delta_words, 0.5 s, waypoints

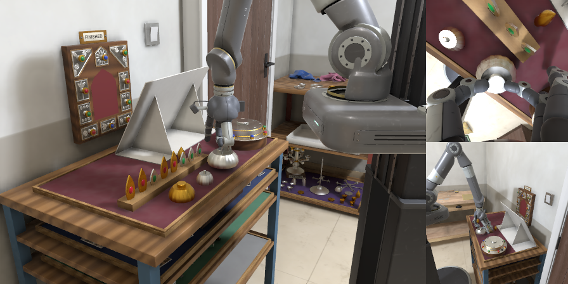R 31 412 1092, 0 100 3, -19 -3 98, 27, tips 0 -27 159, 30 106 171, 0 23 161, -30 106 171. Base. Camera 486, 0 34 94, 100 0 0

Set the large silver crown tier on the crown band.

R left 1 up 13 tipaway 0 close 15t500514492i500494503m500478488r500494503 B500500500
